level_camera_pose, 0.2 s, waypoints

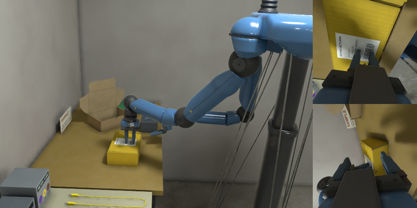R -9 674 1466, -94 35 2, 35 94 -1, 92. L -111 710 1344, -1 100 0, 100 1 -3, 27. Base. Camera 798, 1 34 94, 100 -4 0
R498669616406535502535594499092 L472678586499600500600501497027 B500500500

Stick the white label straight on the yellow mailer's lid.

R498668620406535502535594499094 L472679586500600500600500497028
